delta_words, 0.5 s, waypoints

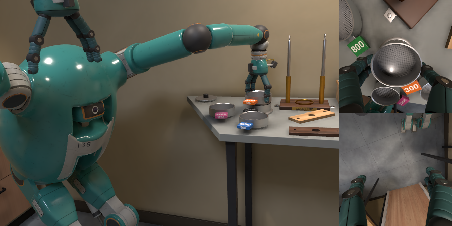R -217 67 663, 0 100 0, 59 0 81, 126, tips 0 -75 146, 12 74 147, -12 74 147. L 325 320 1231, 0 100 1, 31 1 -95, 91, tips 0 57 145, 12 -51 147, -12 -52 147. Base. Camera 382, -2 28 96, 100 8 0

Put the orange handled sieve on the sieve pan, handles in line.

R right 0 tipaway 0 L down 9 tipaway 0 open 1t500501500i500499500m500499500 B500500500
